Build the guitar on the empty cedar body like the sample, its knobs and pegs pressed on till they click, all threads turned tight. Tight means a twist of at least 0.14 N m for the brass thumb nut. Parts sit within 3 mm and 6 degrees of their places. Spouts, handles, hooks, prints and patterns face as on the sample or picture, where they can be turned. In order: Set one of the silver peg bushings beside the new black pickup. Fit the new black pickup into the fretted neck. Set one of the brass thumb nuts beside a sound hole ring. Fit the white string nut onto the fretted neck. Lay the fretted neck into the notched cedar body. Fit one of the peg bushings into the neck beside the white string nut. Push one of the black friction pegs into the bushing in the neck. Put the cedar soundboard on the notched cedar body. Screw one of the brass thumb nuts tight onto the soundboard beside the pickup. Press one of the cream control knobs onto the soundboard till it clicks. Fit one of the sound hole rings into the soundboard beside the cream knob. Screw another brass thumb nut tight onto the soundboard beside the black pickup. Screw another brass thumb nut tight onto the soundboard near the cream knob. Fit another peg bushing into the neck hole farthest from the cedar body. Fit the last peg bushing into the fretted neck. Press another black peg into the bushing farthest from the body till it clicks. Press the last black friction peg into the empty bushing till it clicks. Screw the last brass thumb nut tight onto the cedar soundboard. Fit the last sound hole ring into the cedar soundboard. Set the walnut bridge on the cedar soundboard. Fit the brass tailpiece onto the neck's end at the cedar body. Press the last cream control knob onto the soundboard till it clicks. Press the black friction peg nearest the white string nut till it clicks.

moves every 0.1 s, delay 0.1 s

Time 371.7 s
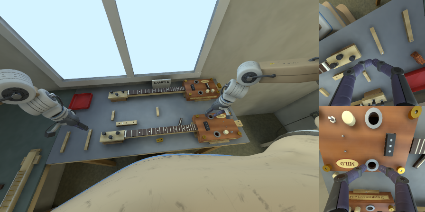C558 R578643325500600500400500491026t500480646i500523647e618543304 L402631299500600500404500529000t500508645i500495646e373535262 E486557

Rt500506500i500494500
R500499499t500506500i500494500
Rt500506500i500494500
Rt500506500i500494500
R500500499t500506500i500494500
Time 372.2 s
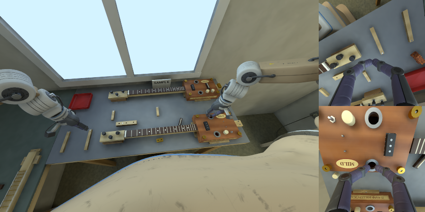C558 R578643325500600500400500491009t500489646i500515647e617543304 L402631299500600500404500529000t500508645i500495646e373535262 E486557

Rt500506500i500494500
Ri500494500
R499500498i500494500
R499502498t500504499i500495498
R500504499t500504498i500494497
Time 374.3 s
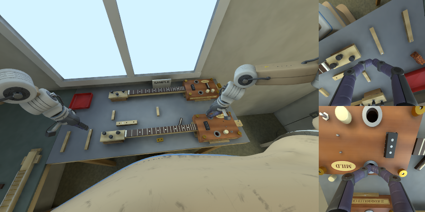C558 R578646325500600500400500491000t500494646i500506646e617544305 L402631300500600500404500529000t500509645i500495646e374535263 E486557

R488477497500505499500t500487500i500513501e496488506
R470481495500508500500t500484500i500516501e482492517
R456490495500510499500e469499526
R450495495500512499500e461501529
R449498495500513500500
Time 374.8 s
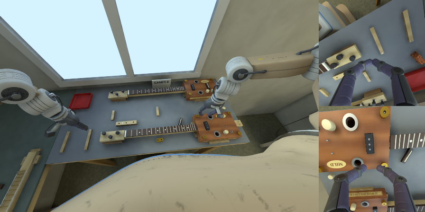C558 R564639324500600500400500504025t500478646i500520647e610542310 L402631300500600500404500529000t500509645i500495646e373535262 E486557

R450499495500512500500
R453502495500512500500
R458505495500511501500
R466509496500509501500
R475514497500508501500
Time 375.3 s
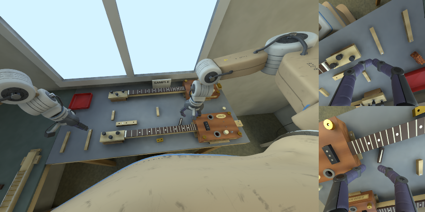C558 R540640322500600500403500525028t500477646i500522647e588545321 L402631299500600500404500529000t500509645i500495646e374534262 E486557

R484515498500506501500
R492514499501504500500
R498511499501503500500
R500507499
R501503499
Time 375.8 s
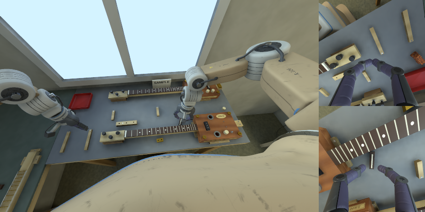C558 R533648321500600500406500533028t500477646i500522647e579551322 L402631299500600500404500529000t500509645i500495646e374534262 E486557

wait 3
Li500503498
hold
R501499499
hold
hold
R501499499
hold
hold
R500505499
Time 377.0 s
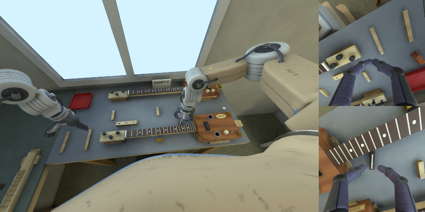C558 R533649321500600500406500533028t500477646i500522647e579552322 L402631299500600500404500529000t500508645i500495646e374534262 E486557

R500512498
R500515498e495508499
R500515498e495507499
R501513499
R501510499t500506500i500494500
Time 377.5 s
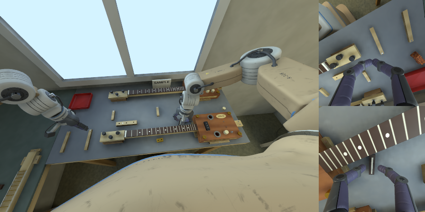C558 R533656321500600500406500533028t500477646i500522647e578555322 L402631299500600500404500529000t500508645i500495646e374534262 E486557

R501507499
R501504499t500506500
R500502500t500506500i500494500
R500500499t500506500i500494500
Rt500506500
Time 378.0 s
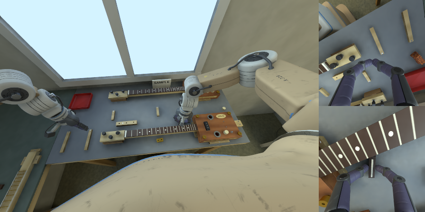C558 R533659321500600500406500533015t500484647i500516647e577558321 L402631299500600500404500529000t500508645i500495646e374535262 E486557

Rt500503498i500496498
Rt500507496i500490495
Rt500511495i500484493
Rt500511495i500483493
hold
R501498499
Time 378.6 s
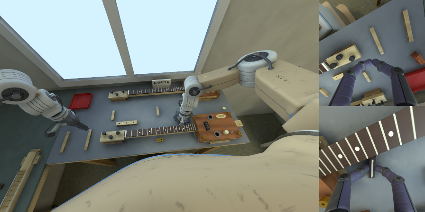C558 R533659321500600500406500533011t500486646i500514646e577558321 L402631299500600500404500529000t500508645i500495646e374535262 E486557

R501493499 Li500504499
R500485499
R501476499500498500500
R502469499500496500500
R508461499500494500500
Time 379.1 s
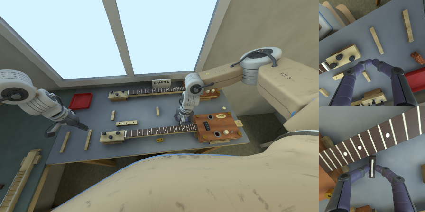C558 R534652321500600500405500531011t500487646i500514646e579552322 L402631299500600500404500529000t500509645i500495646e374534262 E486557

R516459498499493500500
R530463497500492500500e529472496
R541474495500491500500
R549485494499491500500
R552494495499492499500
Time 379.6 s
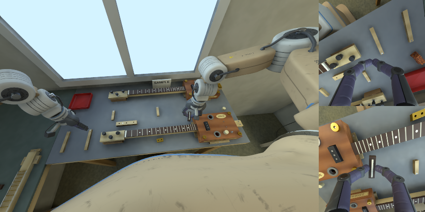C558 R545635320499600501402499519011t500487646i500514646e593542320 L402631299500600500404500529000t500509645i500495646e374534262 E486557

R554498495500492499500
R553499494500492500500
R553499494500491500500
R551499494500491499500
R545500495500493499500
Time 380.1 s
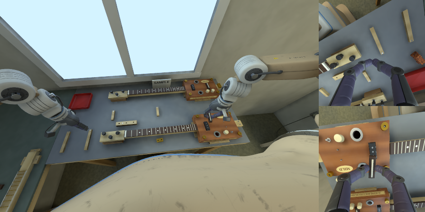C558 R573634318499600500400499504011t500487646i500514646e618540303 L402631299500600500404500529000t500509645i500495646e373534262 E486557

R541501495500494499500
R534503496500494499500
R527505497500495500500
R519506498500496500500
R512507498
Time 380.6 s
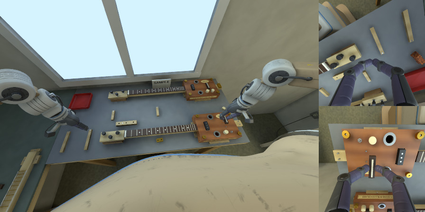C558 R593636316499600500400499492011t500487646i500514646e630540288 L402631300500600500404500529000t500509645i500495646e373535263 E486557

R506506498500499499500
R502504499
hold
hold
hold
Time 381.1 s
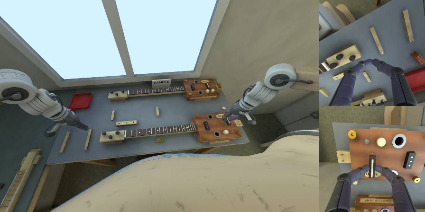C558 R596639316500600499400500490011t500487646i500514646e631541286 L402631300500600500404500529000t500509645i500495646e373535262 E486557

hold
hold
R498498498
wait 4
Li500503498
hold
hold
R500503495 Li500503499
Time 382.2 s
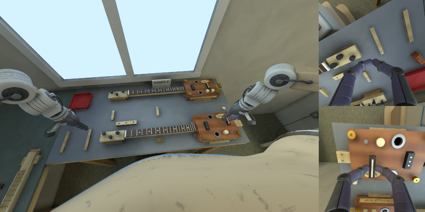C558 R596639316500600499400500490011t500487646i500514646e631541286 L402631300500600500404500529000t500508645i500495646e373535262 E486557

R501507491
R501510492
R501510495
R500509497500499501500
R499507499
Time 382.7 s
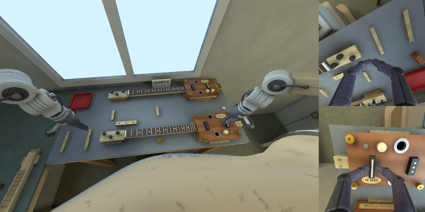C558 R597644313500600499401500490011t500487646i500514646e631542286 L402631300500600500404500529000t500508645i500495646e373535263 E486557

R500505499
R499503499
R499501499
hold
hold
Rt500505498i500491497 Li500504498
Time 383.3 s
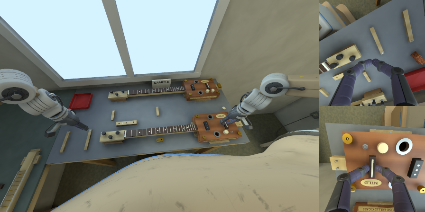C558 R597646313499600499401499489011t500487645i500514646e630543287 L402631300500600500404500529000t500508645i500495646e373535263 E486557

Rt500500501i500499500
R500499499t500498500i500502500
Rt500496500i500504500 Li500504499
Rt500496500i500504500
Ri500503500
Rt500497500i500503500
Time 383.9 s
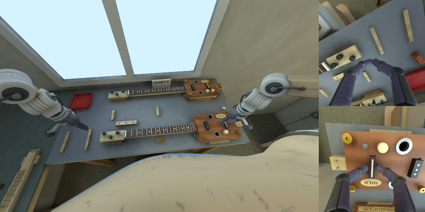C558 R597646313499600499401499489017t500483645i500518646e630543287 L402631300500600500404500529000t500509645i500495646e373535263 E486557

Rt500497500
Rt500497500
hold
R499495499
R498488499
R491482499t500487500i500513500
R481479499t500487501e495493511
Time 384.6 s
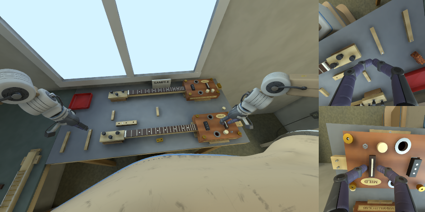C558 R596644313499600499401499489023t500480645i500519646e631542286 L402631300500600500404500529000t500509645i500495646e373535262 E486557

R468482500
R457487501
R450493502500499500500t500499500 Li500503498
R447496501
R445498500500499500500
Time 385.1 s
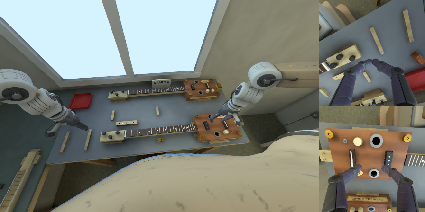C558 R578637314499600500401499489048t500468646i500532646e622541299 L402631300500600500404500529000t500509645i500495646e373535263 E486557

R443499497500499500500e448502542
R445498494500499500500
R446498490500499500500
R448499485
R448499482500499501500e443503518
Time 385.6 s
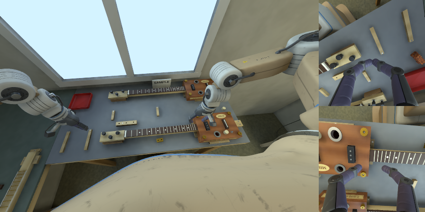C558 R547637312500600500401500487048t500467646i500532646e590543321 L402631299500600500404500529000t500508645i500495646e374534262 E486557

R449499479e437497513
R449498478500499500500e436496508
R449498477e439501502
R451499478500499501500e444501496
R453503478e445497492
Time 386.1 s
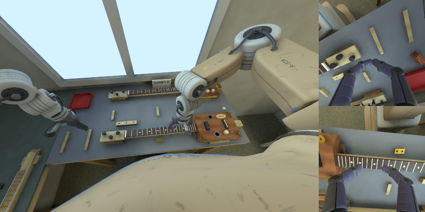C558 R522637302501600500401501485048t500467646i500532646e563543324 L402631299500600500404500529000t500508645i500495646e374534262 E486557

R459507481500499501500e451501488
R468513485500499500500
R478518489500499501500
R487520493
R494517497501499501500
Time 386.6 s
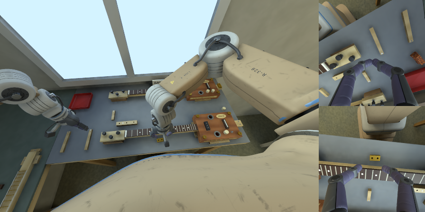C558 R502643293501600500401501484048t500467646i500532646e540546319 L403631299500600500404500529000t500508645i500495646e374535263 E486557

R499512498e499514497
R501508498
R501504499
hold
hold
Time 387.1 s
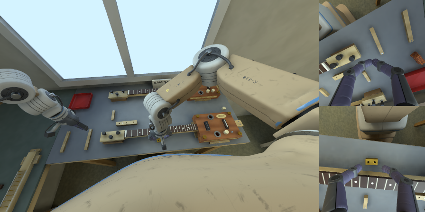C558 R500649292500600500401500483048t500467646i500532646e538552317 L403631299500600500404500529000t500508645i500495646e374534262 E486557

hold
hold
hold
R503499500
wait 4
Li500504499
hold
hold
R502505498
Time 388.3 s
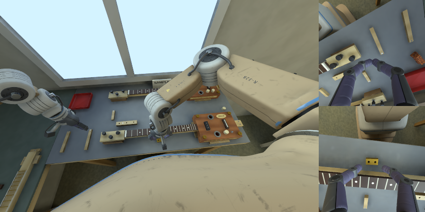C558 R500649293500600500401500483048t500467646i500532646e539552317 L403631299500600500404500529000t500509645i500495646e374534262 E486557

R501511498
R501513498
R501513499
R501512499500499500500
R502510499t500505500i500496501
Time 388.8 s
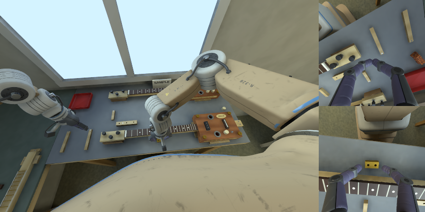C558 R500655292500600500401500483048t500467646i500532646e538556316 L403631299500600500404500529000t500509645i500495646e374534262 E486557

R502506500500500500500
R501504499t500505500i500495500
Rt500505500i500494500
Rt500505500i500494500
Rt500505500
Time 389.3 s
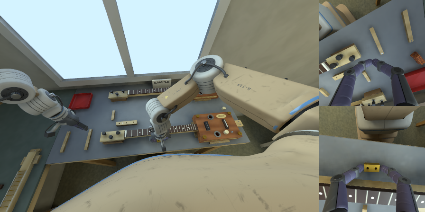C558 R500658292500600500402500482038t500473646i500528647e538559315 L403631299500600500404500529000t500509645i500495646e374534262 E486557

Rt500502499i500497499
Rt500506498i500490497
Rt500510497i500484495
Rt500511497i500483495
Rt500511496i500483495 Li500503498
R501498499
R501492499
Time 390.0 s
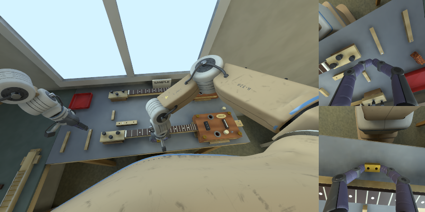C558 R500658292500600500402500482033t500476646i500526646e538559315 L403631299500600500404500529000t500509645i500495646e374534262 E486557

R501485499t500511497
R502476500500496500500
R504468501500492500500
R511461503500488500500e508468510
R519459507500485500500
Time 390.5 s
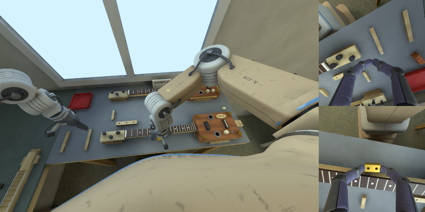C558 R501647293500600500403500474033t500476646i500526646e539553317 L403631299500600500404500529000t500508645i500495646e374534262 E486557

R532468512500484500500
R542478517500484500500
R549488520500483499500
R550495520499484499500
R551498520499483499500e555490502
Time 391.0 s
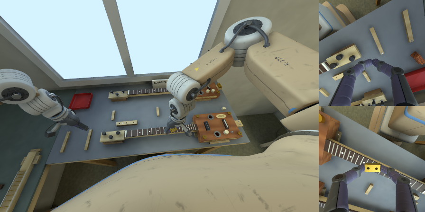C558 R520635301500600500415500447033t500476646i500525646e557539324 L403631299500600500404500529000t500508645i500495646e374534262 E486557

R550499520500483500500
R550500519500484500500
R550499518500484500500
R551499515501483499500
R553499513501483500500
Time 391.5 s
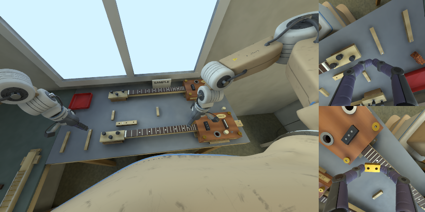C558 R549635312500600500437499422033t500476646i500525646e594535320 L402631299500600500404500529000t500508645i500495646e374534262 E486557

R554499508500483500500e555503472
R554499505500483499500e552505467
R554499502501482499500e548506462
R554499500501482499500e543506458
R554498499500483499500e537504458
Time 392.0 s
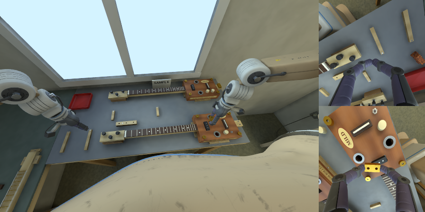C558 R575635315499600500462500408033t500476646i500525646e616537305 L402631299500600500404500529000t500508645i500495646e373534262 E486557

R553498498500484499500e530501460
R553499498500483500500 Li500504499
R550499499500483500500
R546499499501485499500
R543500499501486499500
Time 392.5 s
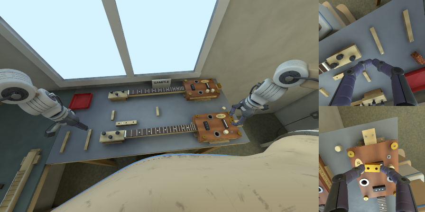C558 R603635316499600499490499400033t500476646i500525646e633539282 L402631300500600500404500529000t500509645i500495646e373534262 E486557

R536502498500488499500
R528504498500490499500
R519506499501492499500
R512507499501495499500
R506506499
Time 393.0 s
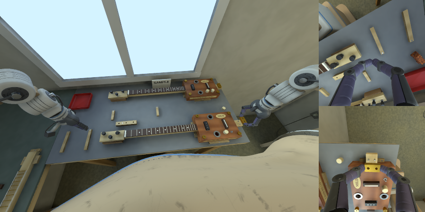C558 R619638316500600500509500400033t500476646i500525646e636540273 L402631300500600500404500529000t500509645i500495646e373534263 E486557

R502503499500499500500
R499501499
hold
R499498499
hold
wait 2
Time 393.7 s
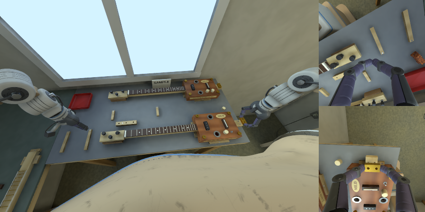C558 R620640316500600500510500401033t500476646i500525646e636540274 L402631300500600500404500529000t500509645i500495646e373534263 E486557

R498498498
R497498498
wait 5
Li500503498
hold
hold
R499503500
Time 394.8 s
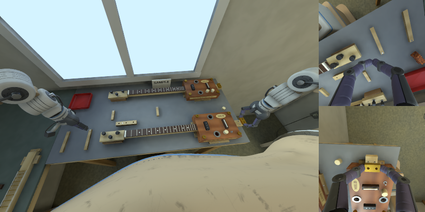C558 R619640315500600500510500401033t500476646i500525646e636540274 L402631300500600500404500529000t500508645i500495646e373534263 E486557

R500508501500499499500
R500510500
R499509499
R499507499
R500506499
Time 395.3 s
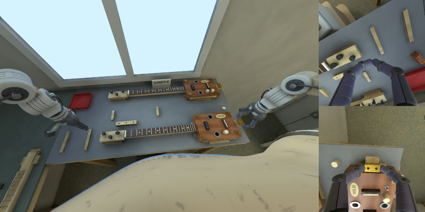C558 R619646316501600500511500401033t500476646i500525646e635541277 L402631300500600500404500529000t500508645i500495646e373534262 E486557

R499504498
R499502499
R499500499
hold
hold
hold
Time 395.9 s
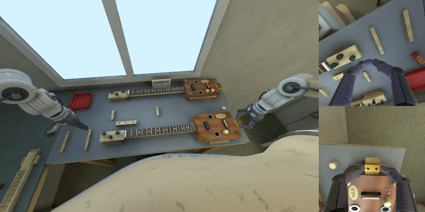C558 R619648316500600500511500401033t500476646i500526646e634541278 L402631300500600500404500529000t500508645i500495646e373534263 E486557

Rt500506499i500491498
Rt500499500i500499500
Rt500498500i500502500
Rt500496500i500504500
Rt500496500i500504500
hold
Rt500497500i500501500
hold
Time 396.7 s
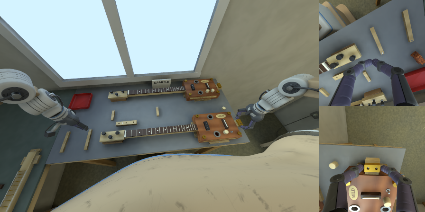C558 R619648316500600500511500401043t500470646i500530646e634541278 L402631300500600500404500529000t500508645i500495646e373534263 E486557

hold
hold
R500494499
R500488499 Li500504499
R499482500500502500500t500505500i500495500
R498476502500506500500
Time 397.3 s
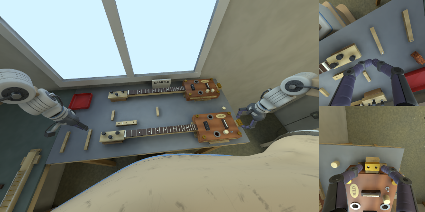C558 R619645316500600500511500401044t500469646i500530646e635541277 L402631300500600500404500529000t500508645i500495646e373534262 E486557

R495477512500515500500t500502500i500498500
R491484528500524500500t500506498i500492498
R488492540500531500500t500503499i500497499
R487497544500533500500t500507499i500491498
R488501541500531500500t500498501i500502501
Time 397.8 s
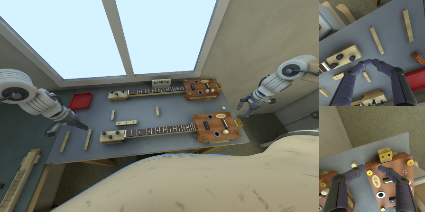C558 R615637332500600500466500406028t500477645i500522645e630539288 L402631300500600500404500529000t500509645i500495646e373534263 E486557

R489506536500529500500
R491512528501526500500
R494516520501522499500
R496516512501517499500
R497515505501513500500
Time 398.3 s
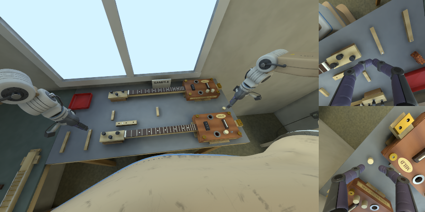C558 R611643346500600499431500428033t500475646i500524646e620542300 L402631299500600500404500529000t500509645i500495646e373534262 E486557

R499511501501509500500i500501500
R500506499
hold
R500499499
hold
hold
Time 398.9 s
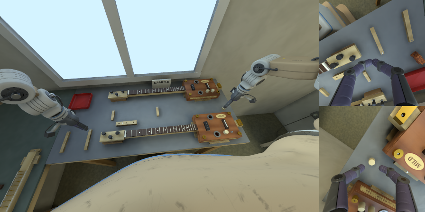C558 R611648347500600500424500435034t500475646i500525646e618546303 L402631299500600500404500529000t500509645i500495646e373534262 E486557

hold
hold
R499498498
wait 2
R499505498
R499511498
R500514498
R499513499
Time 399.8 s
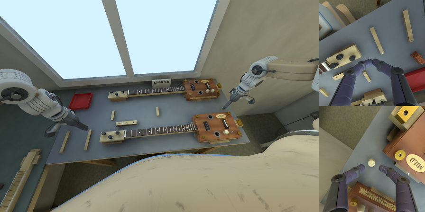C558 R611651347500600500424500435034t500475646i500525646e617547303 L402631299500600500404500529000t500509645i500495646e373534262 E486557

R499512499 Li500503498
R499509499t500505500i500496500
R499506498
R500504498t500505500i500496500
R500501499t500505500i500496500
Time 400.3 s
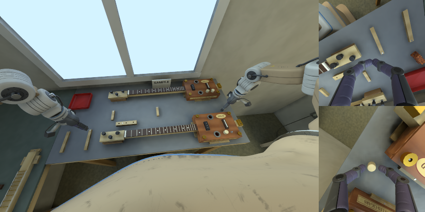C558 R611657347500600500424500435028t500478646i500523646e615551305 L402631299500600500404500529000t500508645i500495646e373534262 E486557

Rt500505500i500496500
Rt500505500i500496500
Rt500505500i500496500
Rt500504498i500494498
Rt500508496i500486494
